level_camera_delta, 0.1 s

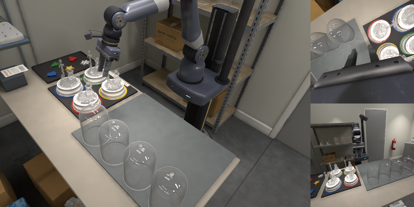R -179 507 773, -25 95 -18, -60 -1 80, 36. Base. Camera 763, 5 65 76, 100 -8 0

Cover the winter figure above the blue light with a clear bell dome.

R490500439494494508500 B500500500
